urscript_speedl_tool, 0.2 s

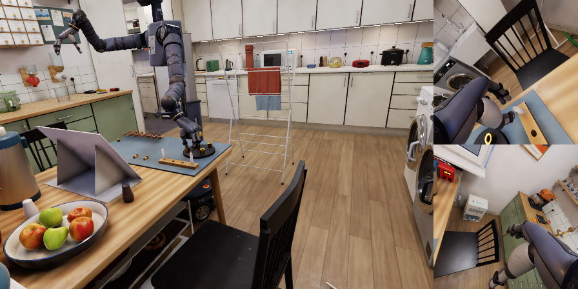R -873 -43 1591, 0 100 0, -85 0 -53, 96, tips 15 -12 123, 21 106 124, 4 106 125, -13 107 122, -28 104 102. L -149 407 1068, 0 100 0, -87 0 49, 22, tips 15 -28 124, 24 -66 126, 6 -66 125, -10 -40 66, -21 -39 60. Base. Camera 1270, -3 35 93, 100 7 0

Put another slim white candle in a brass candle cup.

speedl(in_tool([0.000, 0.000, 0.000, 0.00, 0.00, 0.00]), a=5) # right
rq_move(0) # right
set_thumb([0.000, 0.000, 0.000]) # right
set_index([0.000, 0.000, 0.000]) # right
set_middle([0.000, 0.000, 0.000]) # right
set_ring([0.000, 0.000, 0.000]) # right
set_little([0.000, 0.000, 0.000]) # right
speedl(in_tool([0.002, -0.001, 0.000, 0.00, 0.00, 0.00]), a=5) # left
rq_move(196) # left
set_thumb([0.000, 0.000, 0.000]) # left
set_index([0.000, 0.000, 0.000]) # left
set_middle([0.000, 0.000, 0.000]) # left
set_ring([0.000, 0.000, 0.000]) # left
set_little([0.000, 0.000, 0.000]) # left
set_base([0.000, 0.000, 0.00])
